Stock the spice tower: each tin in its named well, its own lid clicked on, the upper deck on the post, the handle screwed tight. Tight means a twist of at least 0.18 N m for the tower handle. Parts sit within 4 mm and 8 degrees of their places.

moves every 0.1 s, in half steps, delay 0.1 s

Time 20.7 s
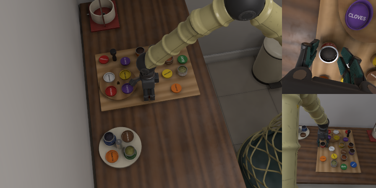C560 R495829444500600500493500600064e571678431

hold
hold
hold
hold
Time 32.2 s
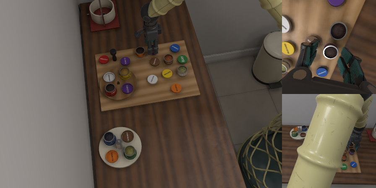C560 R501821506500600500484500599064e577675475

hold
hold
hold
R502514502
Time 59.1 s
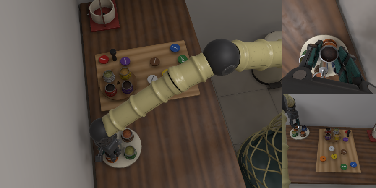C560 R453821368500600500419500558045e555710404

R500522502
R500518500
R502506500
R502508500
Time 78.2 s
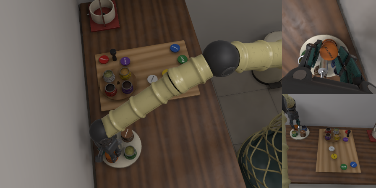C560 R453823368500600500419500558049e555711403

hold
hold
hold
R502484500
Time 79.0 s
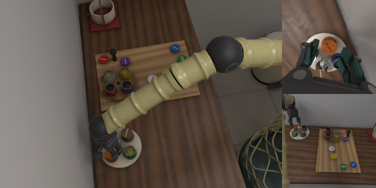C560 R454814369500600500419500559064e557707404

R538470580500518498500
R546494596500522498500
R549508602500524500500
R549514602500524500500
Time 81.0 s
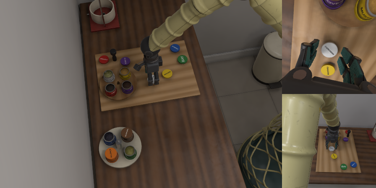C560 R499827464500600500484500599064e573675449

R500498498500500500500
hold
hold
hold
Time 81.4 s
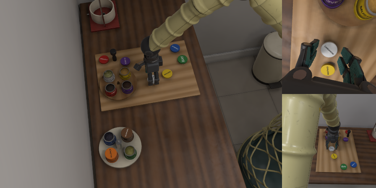C560 R499827464500600500484500599064e573675449

R502506500
R504516502
R502522502
R502520500
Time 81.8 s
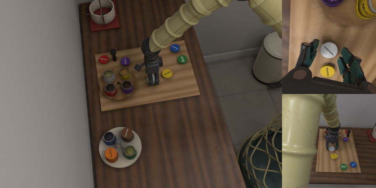C560 R499830464500600500484500599064e572676449

R502510498
hold
hold
hold
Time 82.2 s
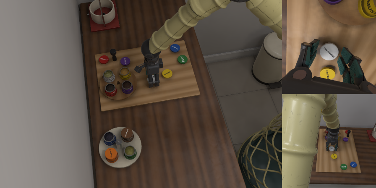C560 R500831464500600500484500599064e571677449

R500500500500500500471
hold
hold
hold
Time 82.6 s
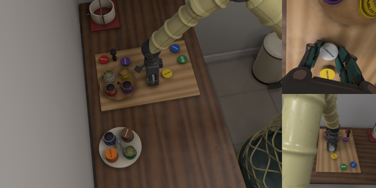C560 R500831464500600500484500599049e571677449

R500496500
R498480500
R494462500
R474444501e515484487
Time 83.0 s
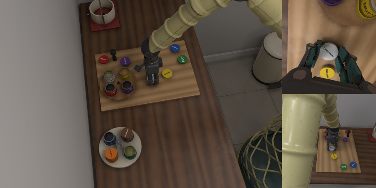C560 R499827464500600500484500599049e573675449

R448438502
R424450503
R410466506
R404476508
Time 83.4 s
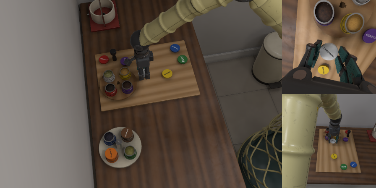C560 R484816465501600500484500599049e571677447

R404480508
R404482506
R404482506
R404490506
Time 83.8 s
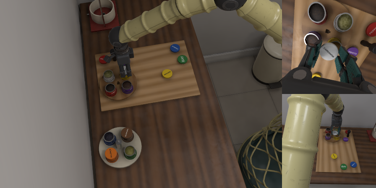C560 R462812467501600500484500599049e561688448

R410500506
R430512503
R456518502
R480510501
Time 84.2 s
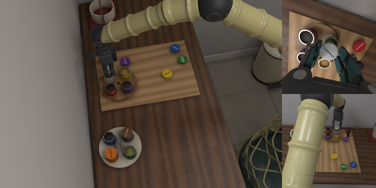C560 R447814468501600500484500599049e552701450

R496502500
hold
hold
hold
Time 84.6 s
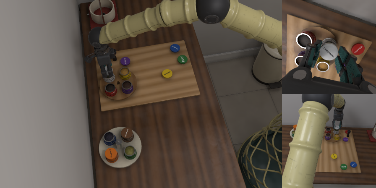C560 R446814468500600500484500599049e552701450

hold
R502510498
R500522498
R500528500
R500526500
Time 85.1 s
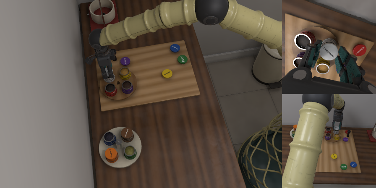C560 R446818468500600500484500599049e551703450

R502522500
R502516498
R502518498
R502516498
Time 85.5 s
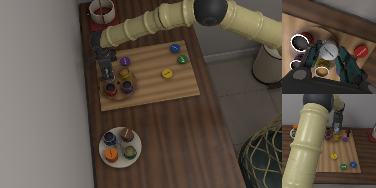C560 R446820468499600500484500599049e550705450

R502508500
R502500500
hold
hold
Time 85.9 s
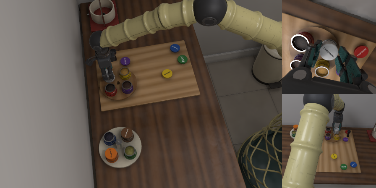C560 R446820468500600500484500599049e550704450

R502500498500500500515
hold
hold
hold
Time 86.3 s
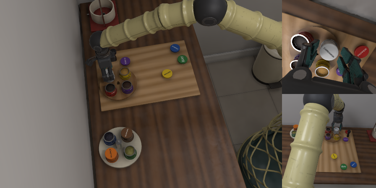C560 R446820468500600500484500599064e550704450

R500486502
R498470506
R491460524
R480460549
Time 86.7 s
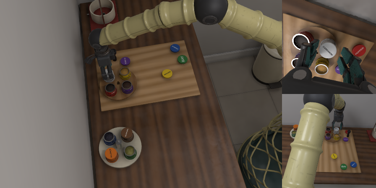C560 R445815471500600500484500599064e551703452

R469476571
R462502584
R462532582e470570541
R469556571
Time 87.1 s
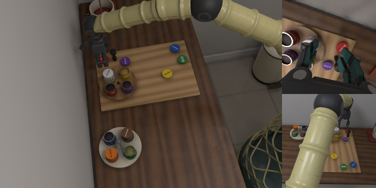C560 R438815487500600499484501599064e547713461

R478562551
R487552531
R495534514
R500514502
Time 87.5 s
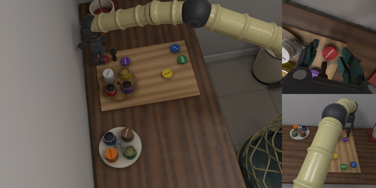C560 R434826495500600500484501599064e543725466

hold
hold
hold
R514504505
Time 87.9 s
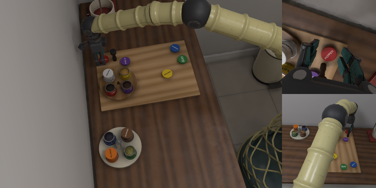C560 R434827496500600500484500599064e543725466

R524510509
R520518507
R510522502
R502518500
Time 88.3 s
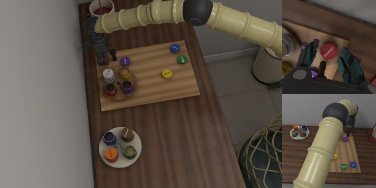C560 R438830497500600500484500599064e543723467

hold
hold
R502496498
hold
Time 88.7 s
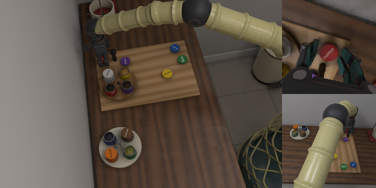C560 R438831497500600500484500599064e543724467

hold
R502498498500500500471
hold
hold
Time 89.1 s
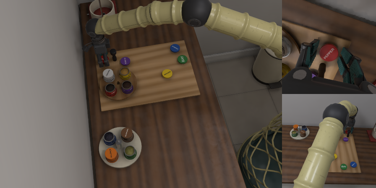C560 R438832497500600500484500599049e543724467

hold
hold
hold
R500488500
R500470500
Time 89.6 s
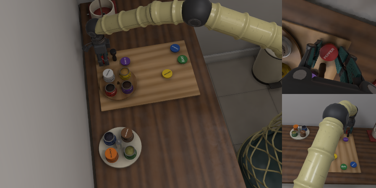C560 R437831497500600500484500599049e543723467

R502444498
R502420498
R504412492
R507420480
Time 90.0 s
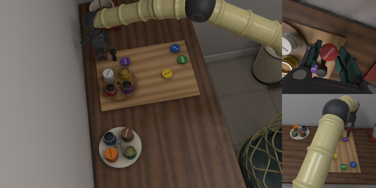C560 R438816497499600500484500599049e547715467

R510440456
R515464429
R522486409
R524500403
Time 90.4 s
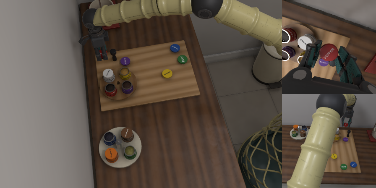C560 R441808483500600500484500599049e551705458

R524510403
R522514403
R522516405e509482436
R524518407
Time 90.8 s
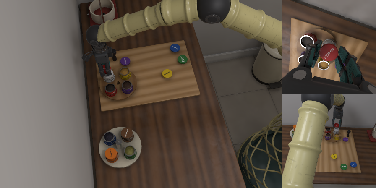C560 R446811462500600500484500599049e553700446

R520518419
R515516443
R510512466
R505506486
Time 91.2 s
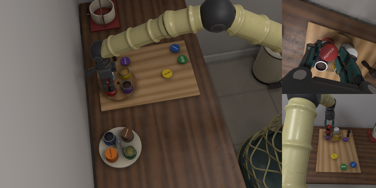C560 R449814449500600500484500599049e554698437

hold
hold
hold
R502512500
R502524502
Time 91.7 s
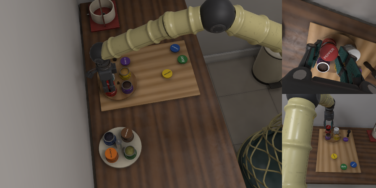C560 R449815448500600500484500599049e554699437

R500528502
R500524500
R502520498
R502518498
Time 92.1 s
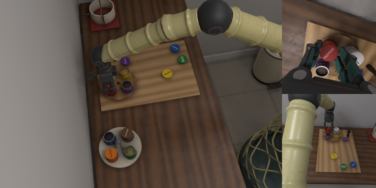C560 R449820449500600500484500599049e552701437

R502516498
hold
R502508500
R502500500
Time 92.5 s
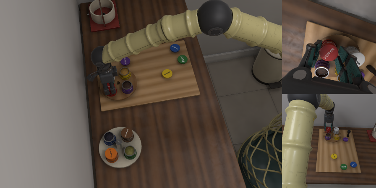C560 R449821448500600500484500599049e552702437

R502498500
hold
hold
hold
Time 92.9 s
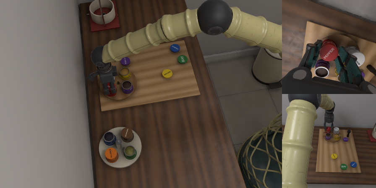C560 R449821449500600500484500599049e552701438

R500498498500500500515
hold
hold
hold
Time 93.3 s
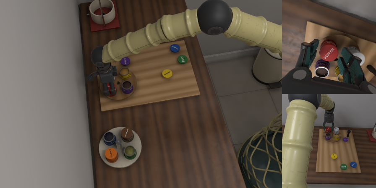C560 R449820448500600500484500599064e552701438

R502496500
R502478502
R504458508
R513446531500506500500
R523446559500514500500
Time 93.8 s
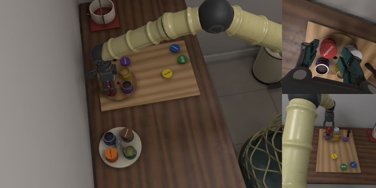C560 R450815450500600500485500599064e555697439

R530460583500518500500
R536478594500518500500
R536490598500518498500
R535496600502518498500
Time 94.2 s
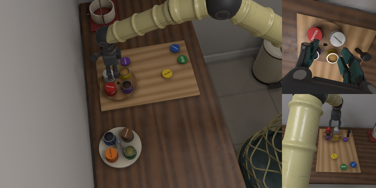C560 R455808466500600499496501600064e559691446

R536510596502518500500
R534528588500520500500
R525558565500520500500e485522523
R516580543502518500500
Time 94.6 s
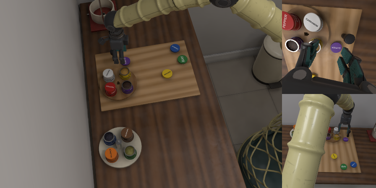C560 R464812489500600499512501599064e560691458

R507574520
R504554506
R504526500500502500500
hold
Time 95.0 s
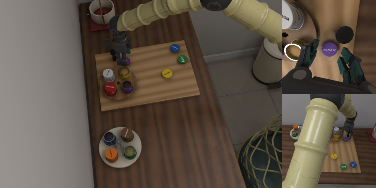C560 R465826493500600500518500598064e556697459

hold
hold
hold
R502508502500500500494
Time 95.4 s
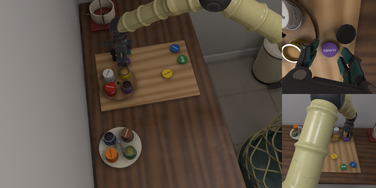C560 R465827493500600500519500598064e556697459

R502516502
R502520502
R502518500
R502510500
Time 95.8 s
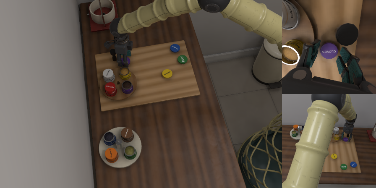C560 R465830493500600500519500598058e554699460

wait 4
R502498498500500500477
hold
hold
hold
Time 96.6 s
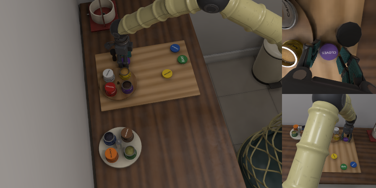C560 R465831493500600500519500598058e554699460

hold
hold
hold
hold
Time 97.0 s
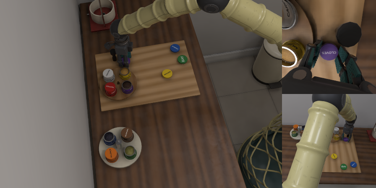C560 R465831493500600500519500598048e554699460

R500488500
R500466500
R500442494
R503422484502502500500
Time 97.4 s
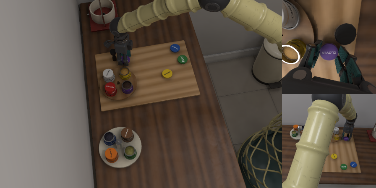C560 R465825493500600499519500598048e557695459

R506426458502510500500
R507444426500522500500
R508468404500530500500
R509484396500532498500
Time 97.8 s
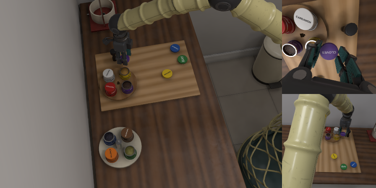C560 R466813482500600500530500595048e561689451

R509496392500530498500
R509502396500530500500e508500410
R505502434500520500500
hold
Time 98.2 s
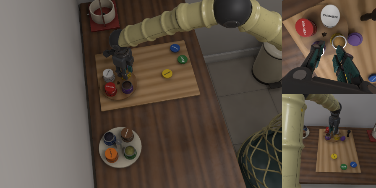C560 R468812460500600501551500586035e563687432

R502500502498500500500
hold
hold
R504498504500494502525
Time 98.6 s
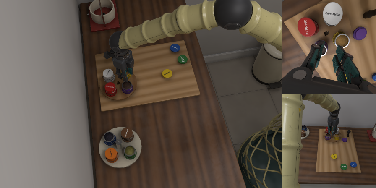C560 R468812459500600500552500586035e563687430

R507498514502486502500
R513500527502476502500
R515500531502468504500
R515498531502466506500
